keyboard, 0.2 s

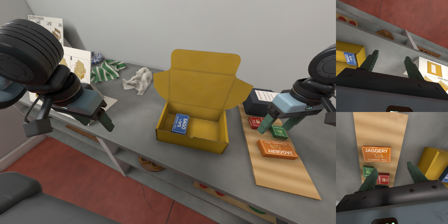R 333 316 248, -1 100 0, -99 -1 -15, 78. L -199 277 231, 4 98 17, -96 0 26, 70. Base. Camera 1220, 0 71 71, 100 0 0

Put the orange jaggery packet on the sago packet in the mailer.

R> d11 f1 s3 q14
